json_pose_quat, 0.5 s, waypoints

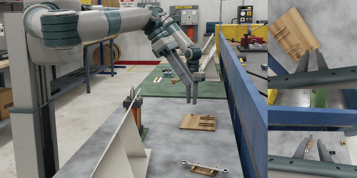R 654 -341 333, 57 -10 -82, -18 -98 0, 38. L 657 271 88, -1 -1 -100, -87 50 1, 25. Base. Camera 676 -1420 561, -19 95 -23, 98 19 -3
{"right": {"position": [0.654, -0.341, 0.333], "rotation": [0.028, 0.950, -0.084, 0.301], "gripper": 0.038}, "left": {"position": [0.657, 0.271, 0.088], "rotation": [0.009, 0.500, -0.866, 0.001], "gripper": 0.025}, "base": [0.000, 0.000, 0.000]}

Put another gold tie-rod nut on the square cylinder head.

{"left": {"position": [0.661, 0.271, 0.023], "rotation": [0.000, 0.506, -0.862, 0.000]}}
